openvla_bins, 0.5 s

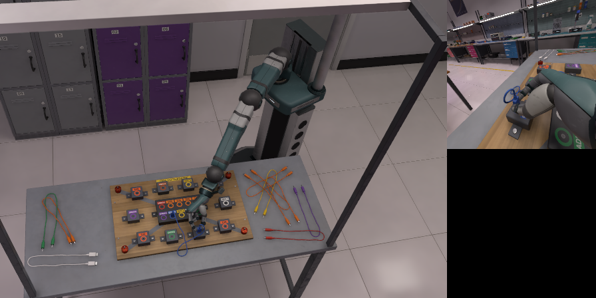R -104 331 2029, 16 98 6, -94 17 -29, 4, tips 14 33 124, 16 59 125, 7 45 62. Base. Camera 1846, 10 -63 -77

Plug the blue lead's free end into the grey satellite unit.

134 128 129 128 128 128 0 128 128 128 128 128 128 128 128 128 128 128 128
